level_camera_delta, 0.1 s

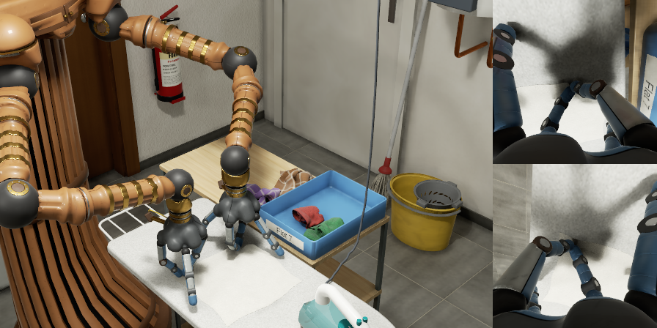R -195 1226 1468, 0 100 0, 97 0 23, 0, tips 0 -15 178, 142 0 162, 0 -1 179, -140 0 162. L -50 1229 1588, 0 100 0, 36 0 93, 0, tips 0 1 176, 125 0 172, 0 -13 175, -129 0 171. Base. Camera 2124, -1 52 86, 100 2 0

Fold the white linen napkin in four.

R496503499500500500526t500491500i504500496m500526502r495500496 L501500503500500500525t500522504i516500489m500489504r487500490 B500500500
